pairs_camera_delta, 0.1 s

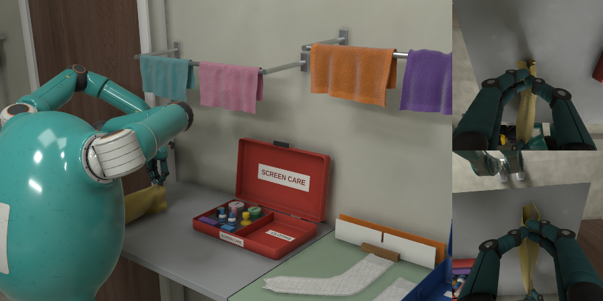R -388 163 1925, 3 95 30, -73 -18 66, 0, tips 0 -6 142, 12 6 144, -12 7 145. L -239 110 2075, 4 95 31, 73 19 -66, 0, tips 0 4 146, 12 -7 147, -12 -7 147. Base. Camera 846, -4 -95 -31

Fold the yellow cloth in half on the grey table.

R: position x=+9 y=+12 z=-6 rotation rx=-0.1 ry=+0.0 rz=+0.0 thumb thumb_x=+0 thumb_y=+14 thumb_z=-7 index index_x=+0 index_y=-10 index_z=-4 middle middle_x=+0 middle_y=-13 middle_z=-6 | L: position x=+10 y=+11 z=-5 rotation rx=+0.1 ry=+0.0 rz=-0.1 thumb thumb_x=+0 thumb_y=-23 thumb_z=-14 index index_x=+0 index_y=+18 index_z=-9 middle middle_x=+0 middle_y=+19 middle_z=-9
